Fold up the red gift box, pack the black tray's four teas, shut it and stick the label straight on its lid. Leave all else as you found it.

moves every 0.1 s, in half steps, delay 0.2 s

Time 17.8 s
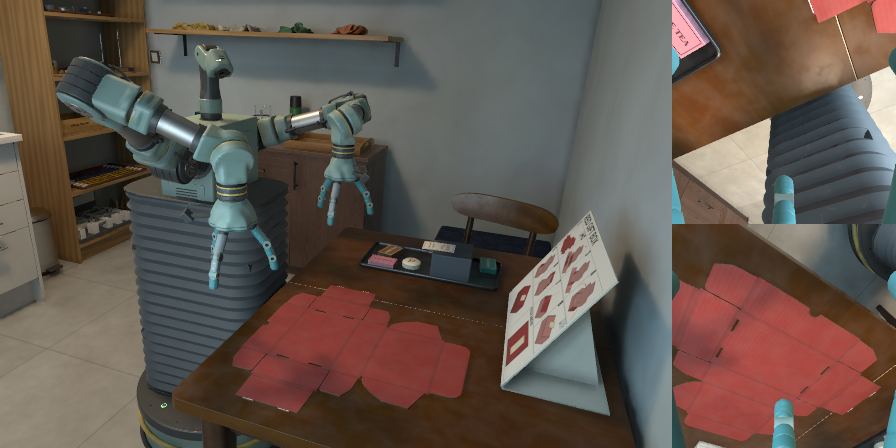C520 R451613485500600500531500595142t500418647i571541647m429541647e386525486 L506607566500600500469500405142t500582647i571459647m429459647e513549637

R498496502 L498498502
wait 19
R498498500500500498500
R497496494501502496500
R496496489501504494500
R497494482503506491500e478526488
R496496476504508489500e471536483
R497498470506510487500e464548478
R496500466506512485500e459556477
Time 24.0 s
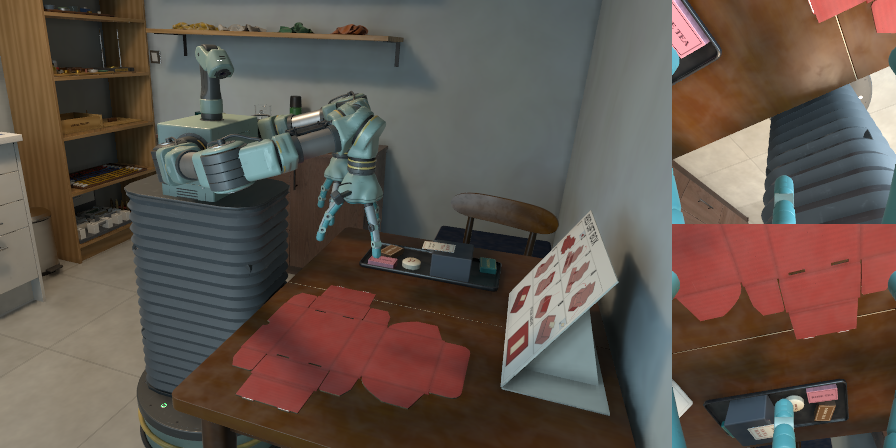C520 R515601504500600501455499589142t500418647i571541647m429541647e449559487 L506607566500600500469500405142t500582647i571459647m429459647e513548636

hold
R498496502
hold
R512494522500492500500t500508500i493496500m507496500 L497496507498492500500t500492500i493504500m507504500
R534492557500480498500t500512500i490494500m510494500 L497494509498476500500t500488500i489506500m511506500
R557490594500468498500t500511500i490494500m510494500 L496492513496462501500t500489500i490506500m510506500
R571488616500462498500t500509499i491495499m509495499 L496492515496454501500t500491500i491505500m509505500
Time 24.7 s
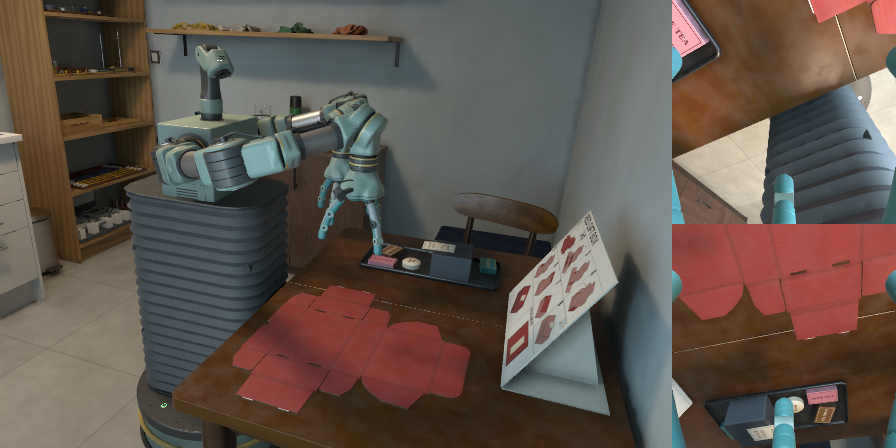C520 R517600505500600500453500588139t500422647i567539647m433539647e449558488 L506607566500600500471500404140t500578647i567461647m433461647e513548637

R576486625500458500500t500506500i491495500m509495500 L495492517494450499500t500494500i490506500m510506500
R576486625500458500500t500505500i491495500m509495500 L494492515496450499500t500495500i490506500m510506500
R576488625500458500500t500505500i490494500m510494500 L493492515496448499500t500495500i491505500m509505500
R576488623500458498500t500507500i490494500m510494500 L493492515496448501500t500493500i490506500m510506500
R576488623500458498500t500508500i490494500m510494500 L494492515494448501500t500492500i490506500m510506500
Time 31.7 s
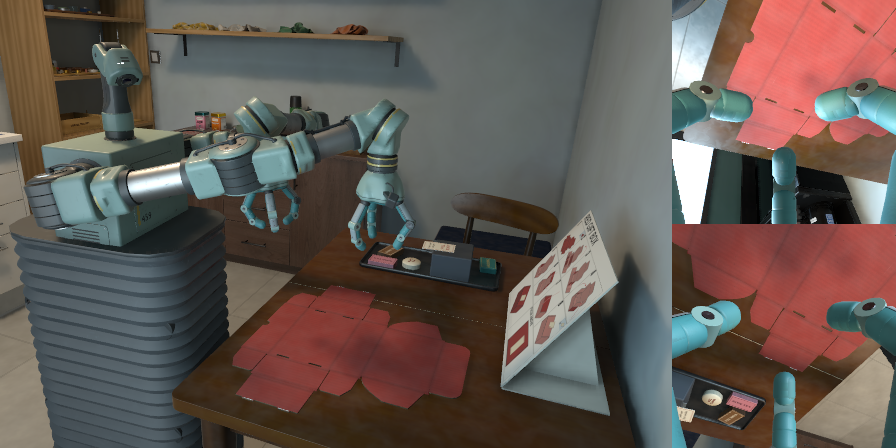C520 R524596485501600501407500536065t500459643i535520643m465520643e457555474 L469598506516598494577491563046t500531633i527484633m473485633e485555574

hold
hold
hold
hold
hold
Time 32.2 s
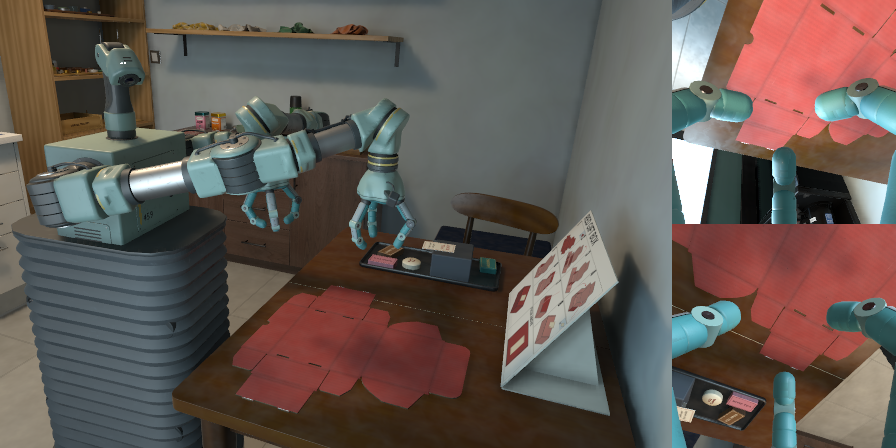C520 R525596486500600500407500536065t500459643i535520643m465520643e457555474 L470598507516598494577491563046t500531633i527484633m473485633e485555574

hold
R492504499 L498504500
R492514499e501518508 L498514500e500518502
R492528499e501532508 L498528500e500532502
R492544499e500548510 L498542500e500548500
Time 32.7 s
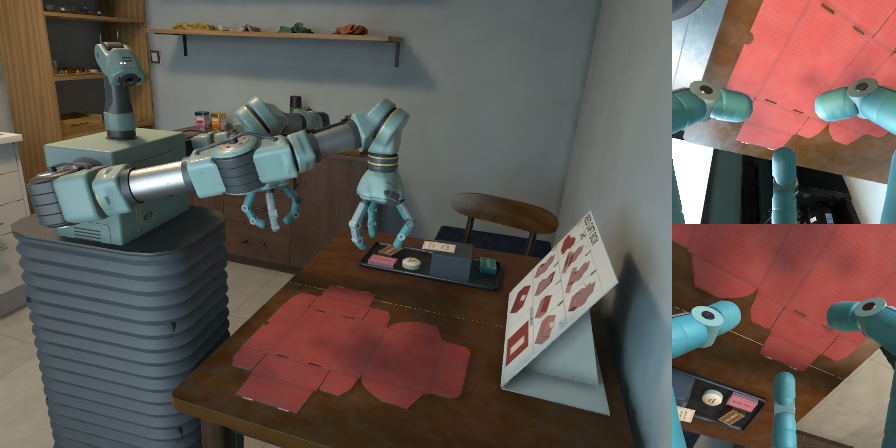C520 R525596486500600500407500536065t500459643i535520643m465520643e457555474 L470598507516598494577491563046t500531633i527484633m473485633e485555574

R492556499e501560504 L498554500e500560500
R492568499e501570496 L498566500e502570500
R492570499e502572498 L498570498e502572500
R494568499e502570500 L498568498e502572500
R494560501e501564506 L498560500e502564500
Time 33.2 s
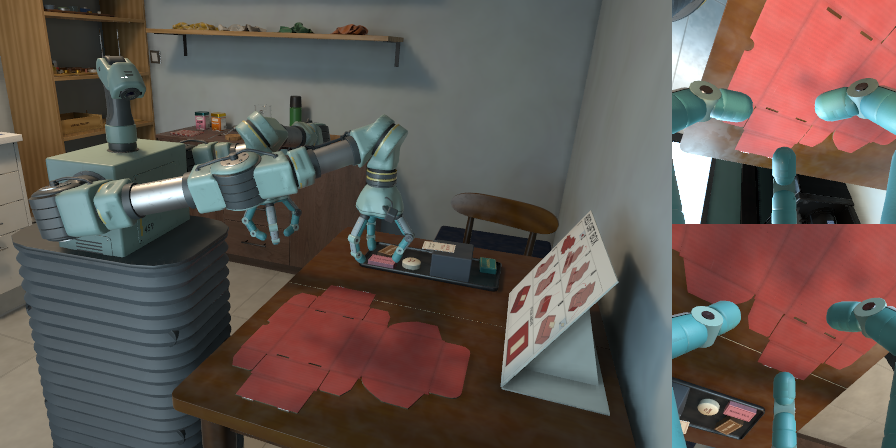C520 R525605486500600500407500536065t500459643i535520643m465520643e457564473 L470607507516598494577491563046t500531633i527484633m473485633e485564574

R494552501e501558508 L496554501e500558502
R492550501e501554508 L496550501e500554502
R492552501e501556508 L498552500e500556502
R492554499e501558506 L498554500e500560502
R494556499e501560508 L498554500e500562502
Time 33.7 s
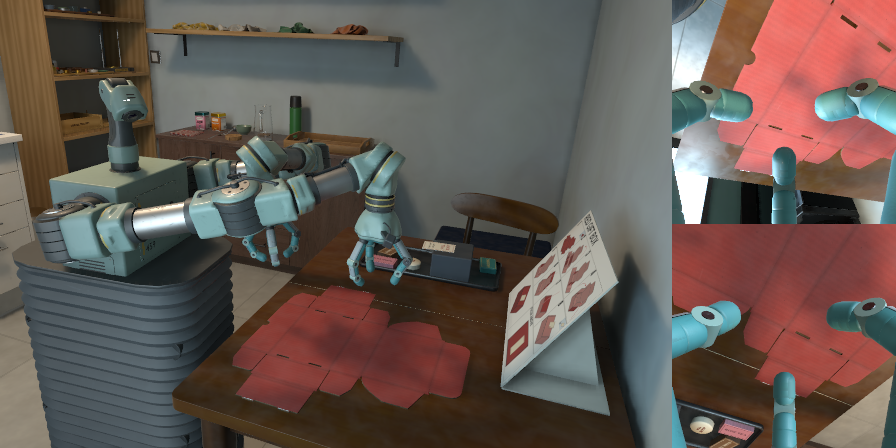C520 R525617486500600500407500536065t500459643i535520643m465520643e457576472 L470620507516598494577491563046t500531633i527484633m473485633e485576574

R494556499e501560508 L498554500e500562500
R494556499e501560508 L498556500e500562500
R494556501e501560508 L498556500e500560500
R494554499e501558508 L498554500e500558500
R494552499e501558508 L498552500e500558500
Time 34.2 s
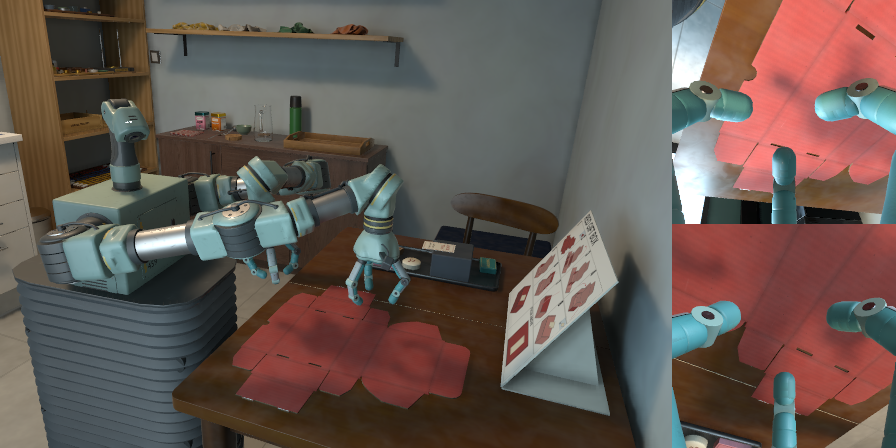C520 R524628486500600500407500536065t500459643i535520643m465520643e457587472 L470631507516598494577491563046t500531633i527484633m473485633e485587574

R494550499e499556508 L498550500e500556500
R494544501e498550514 L498544500e498552500
R494532501e499538518 L498532500e498540500
Re497522519
hold
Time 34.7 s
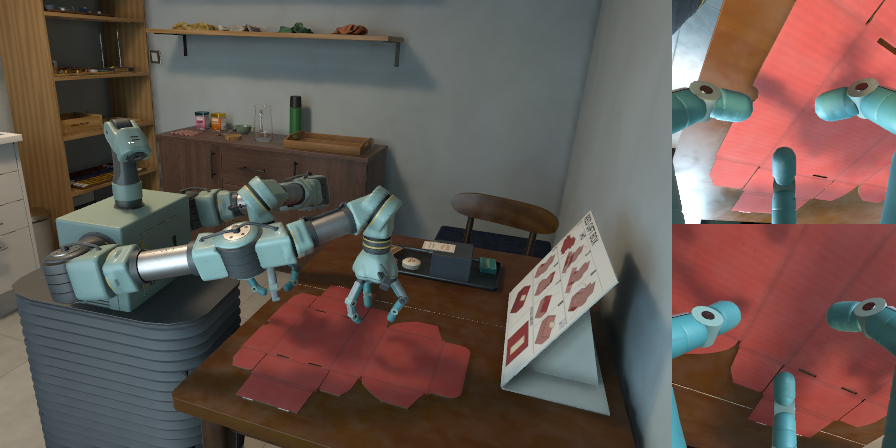C520 R525639486500600500407500536065t500459643i535520643m465520643e457598472 L470642507516598494577491563046t500531633i527484633m473485633e485598574

R492500499
hold
hold
hold
hold
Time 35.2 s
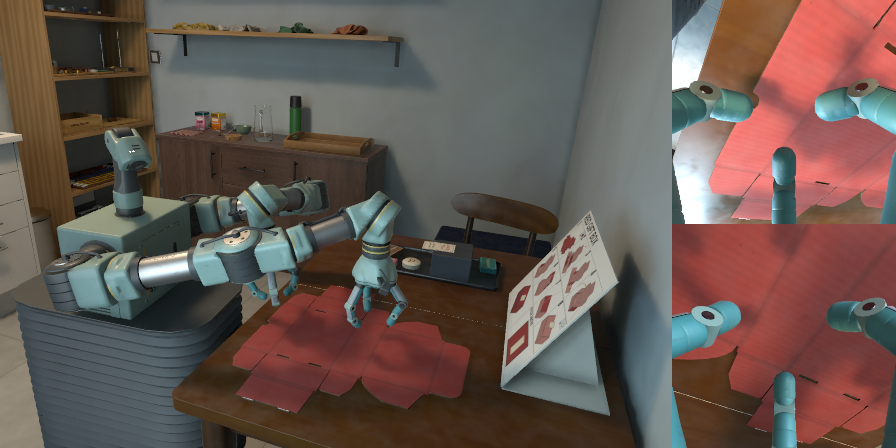C520 R524641486501600500407500536065t500459643i535520643m465520643e457601474 L470644507516598494577491563046t500531633i527484633m473485633e485600574

R495524507 L503520506500500502500
R496548515 L506542511503500506500
R499568520 L511560514503498508500
R499572520 L513564514503498508500
R498562514 L510554510501500506500
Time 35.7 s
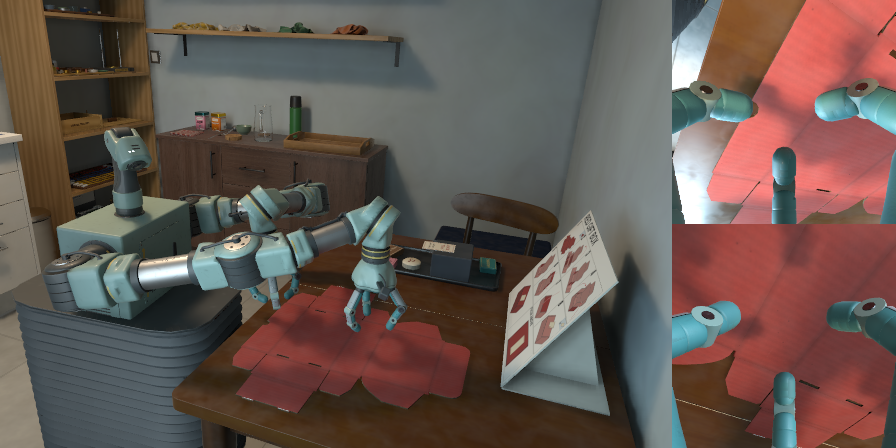C520 R524644487500600500407500536065t500459643i535520643m465520643e457603472 L470646507515599494577492563046t500531633i527484633m473485633e485602574

R495550507 L505540505
R496532501500500500500 L506524501
L510512496500500500500
Rt500501500 L515504493500500498500
R498522500i501501502m499501501 L517502493499498496500
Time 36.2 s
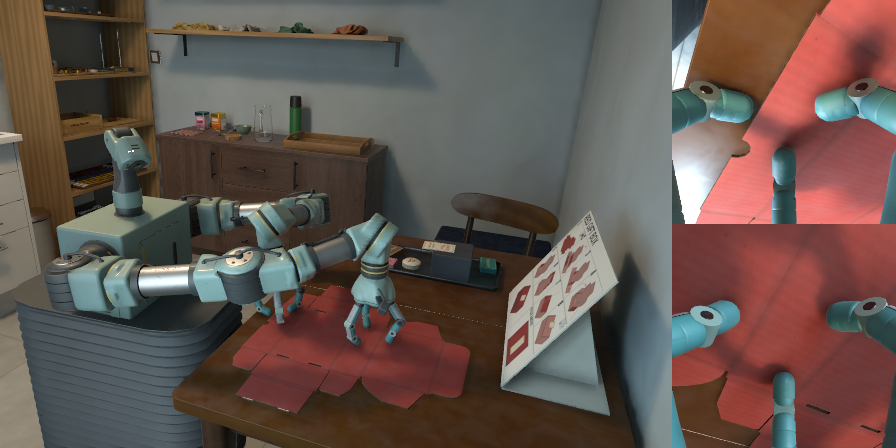C520 R525654489501600500407501535066t500458643i535520642m465520642e458610469 L472656509512599495577494563046t500531633i527484632m473485633e487610577

Rm499501502 L513498494496500489500
L506496497493500481500
Rt500502500m499501502 L502492500490500475500
Ri501501502 L500492500489500471500i499501502
Ri501502503 L498488500488500466500
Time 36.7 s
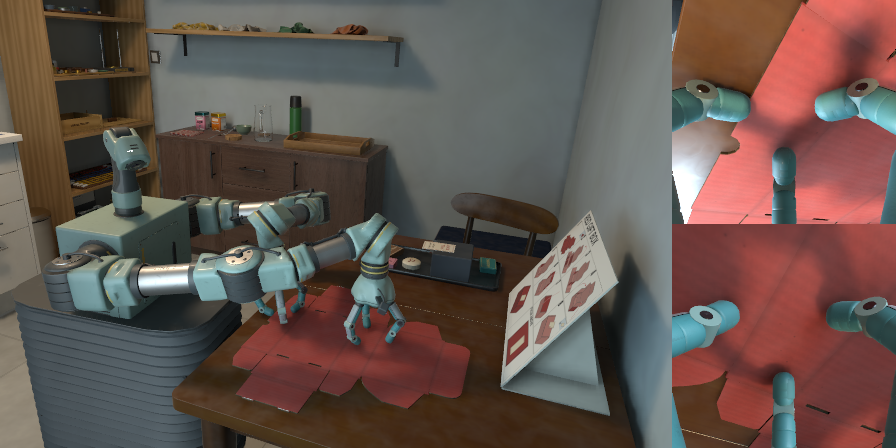C520 R525654489501600500407501536066t500458643i535520642m465520642e458610470 L474656509517598494577491564047t500531633i528484632m473485633e487610577

Rm498502502 L496484501487500462500
L496482501485500458500i498502501
Rt500503500i502502503 L496480501485500458500
Rm498503502 L498474500486500466500i497503500
Ri502503503m498503502 L500466500490500475500i496503499
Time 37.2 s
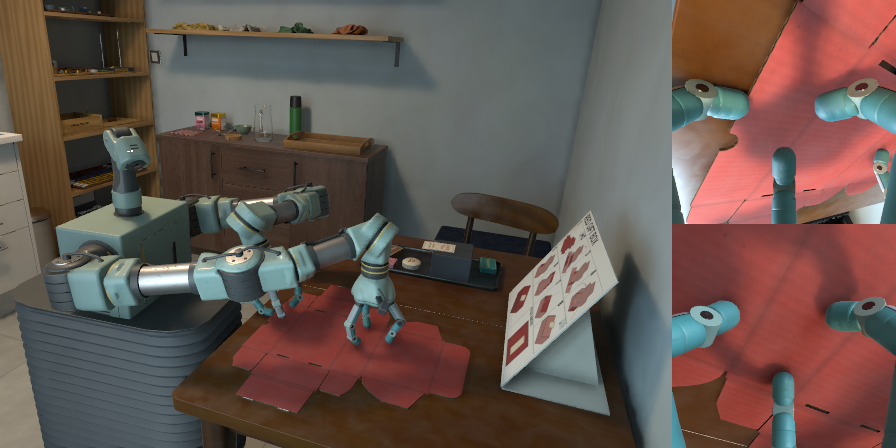C520 R525654489501600500407500535065t500458643i535520642m465520642e458609471 L474654509536592487574480565048t500531633i529483634m473485633e486606577

Rm498503503 L506452497i495504499
Ri503503503 L511434496497500492500i494505498
L523414490499500494500i494505497
Rt500500501i503504503m498504503 L534398486499500492500i493506497
Ri504505503 L548386482497498492500i492506496
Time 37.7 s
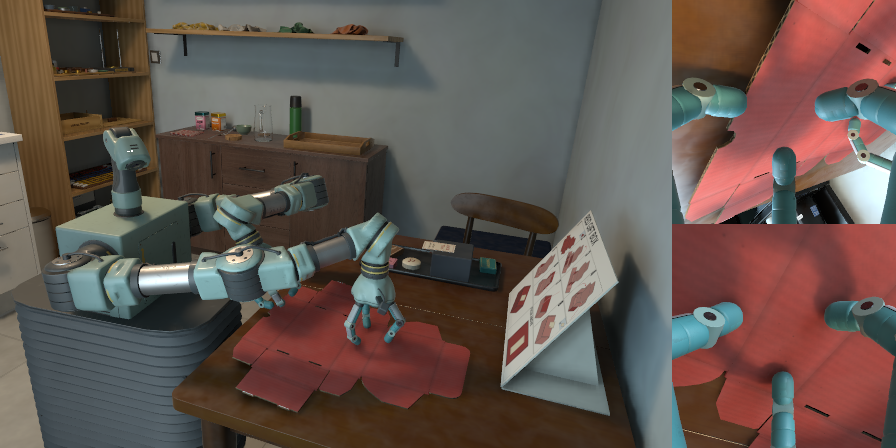C520 R525654489500600500407500536063t500461643i535519643m465519643e458609471 L474645509550584481570473566049t500531633i531482635m473485633e484599577

Rt500499500m498505502 L563380477497498492500i490507496
Ri504506503m498506502 L578382472i489507497
Rt500499500 L582398470i490507498
Rt500499500i505507503m498507502 L544456484
Ri505508503 L492522503i496503502
